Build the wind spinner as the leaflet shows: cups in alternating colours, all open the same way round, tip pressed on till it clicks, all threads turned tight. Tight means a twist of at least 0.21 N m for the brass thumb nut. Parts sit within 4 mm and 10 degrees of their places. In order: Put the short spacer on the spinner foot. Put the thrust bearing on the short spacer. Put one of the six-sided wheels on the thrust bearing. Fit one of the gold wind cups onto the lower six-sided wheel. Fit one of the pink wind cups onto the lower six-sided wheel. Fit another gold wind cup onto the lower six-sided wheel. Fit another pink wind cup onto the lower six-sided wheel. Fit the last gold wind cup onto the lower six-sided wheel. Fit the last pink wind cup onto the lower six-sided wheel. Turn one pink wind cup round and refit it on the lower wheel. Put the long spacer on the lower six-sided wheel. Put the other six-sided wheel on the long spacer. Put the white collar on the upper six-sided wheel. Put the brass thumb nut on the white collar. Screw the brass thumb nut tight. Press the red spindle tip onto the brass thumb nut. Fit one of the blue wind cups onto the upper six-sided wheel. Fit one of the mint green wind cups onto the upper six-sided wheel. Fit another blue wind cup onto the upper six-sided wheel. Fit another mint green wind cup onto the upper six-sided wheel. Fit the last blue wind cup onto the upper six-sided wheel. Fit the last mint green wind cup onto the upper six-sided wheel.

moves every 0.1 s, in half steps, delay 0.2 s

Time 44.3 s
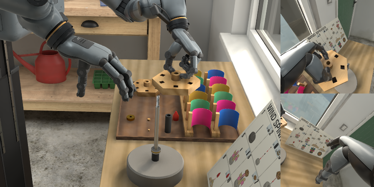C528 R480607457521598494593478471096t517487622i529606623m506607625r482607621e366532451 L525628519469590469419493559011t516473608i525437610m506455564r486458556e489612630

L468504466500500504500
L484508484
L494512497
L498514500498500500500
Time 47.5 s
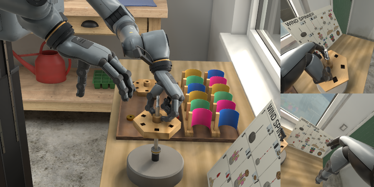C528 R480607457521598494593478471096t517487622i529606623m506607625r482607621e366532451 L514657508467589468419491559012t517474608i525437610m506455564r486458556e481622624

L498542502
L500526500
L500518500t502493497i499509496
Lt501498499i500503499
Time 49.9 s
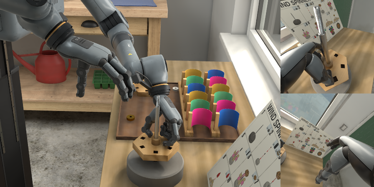C528 R480607457521598494593478471096t517487622i529606623m506607625r482607621e366532451 L514674508467589468419491558027t517483607i527424609m506456575r487460566e477625622

L500478498
hold
hold
hold
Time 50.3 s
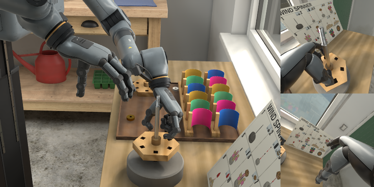C528 R480607457521598494593478471096t517487622i529606623m506607625r482607621e366532451 L514668508467589468419491558027t517483607i527424609m506456575r487460566e478624623

Lt500501501i500499502
Lt500505507i500493509
Lt500514514i501482515
Lt500524513i502478512
Lt500523506i501484505
Li501492500
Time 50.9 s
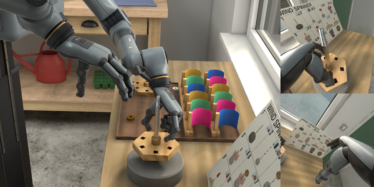C528 R480607457521598494593478471096t517487622i529606623m506607625r482607621e366532451 L514668508467589468419491558038t517489616i527414620m506456575r487460566e478624623

Li501496499
Lt500503500
hold
hold
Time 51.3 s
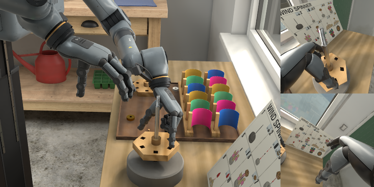C528 R480607457521598494593478471096t517487622i529606623m506607625r482607621e366532451 L514668508467589468419491558068t516511622i529397624m506456575r487460566e478624623

hold
L512498531503506496500t501494502i500505501
L524494562505512491500t501489502i499511501
L532494579505516489500t500486502i499511501
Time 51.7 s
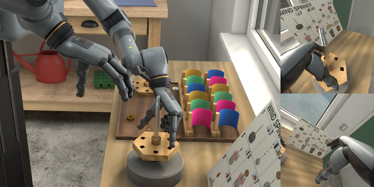C528 R480607457521598494593478471096t517487622i529606623m506607625r482607621e366532451 L514668508467589468419491558071t516513622i529395624m506456575r487460566e478624623

L535494586506518487500t500488500i499511500
L535492588506520487500t500490500i499511500
L535492588506520487500t500491500i499511500
L535494588506518487500t500489500i499511500e512444563
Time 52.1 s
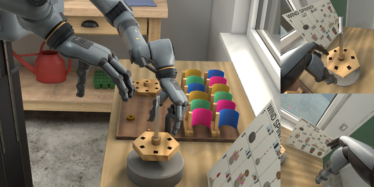C528 R480607457521598494593478471096t517487622i529606623m506607625r482607621e366532451 L521667524472593476426495567050t517499624i528409625m506456575r487460566e481618636

L535494588506518487500t500490500i499511500
L535494588505518487500t500492500i499512500
L535494590505518489500t500493500i499511500
L535494588505518489500t500493500
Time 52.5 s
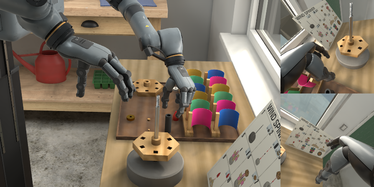C528 R480607457521598494593478471096t517487622i529606623m506607625r482607621e366532451 L529665544479596484436499577030t517486624i526423625m506456575r487460566e483606650

L537494588505516487500t500491500
L535496588505516487500t500497499i500506498
L535496588505518487500t500499500i500501500
L535504588502518486500t500498500i500499500
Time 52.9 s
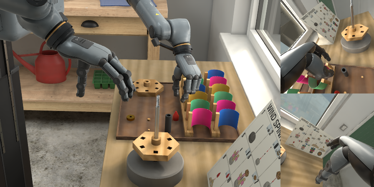C528 R480607457521598494593478471096t517487622i529606623m506607625r482607621e366532451 L537664564487599489447502585016t517477624i525434625m506456575r487460566e482593661

L532514583502518486500
L524528564503516488500
L515534538503512492500
L506524515502506496500
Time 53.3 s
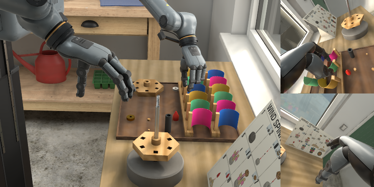C528 R480607457521598494593478471096t517487622i529606623m506607625r482607621e366532451 L544665581495600492458505590013t517475624i525435625m506456575r487460566e480584667

hold
hold
hold
L494516501
